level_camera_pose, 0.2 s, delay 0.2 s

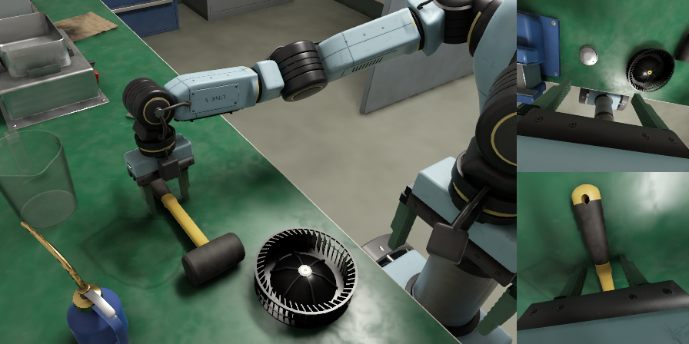R -156 587 557, 6 99 -10, 80 2 60, 61. L 207 375 251, 0 100 0, -54 0 84, 110. Camera 605, 2 67 74, 100 -3 0
R461647389506599490580502560061 L552594313500600500446500584110

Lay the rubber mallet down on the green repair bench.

R461642389
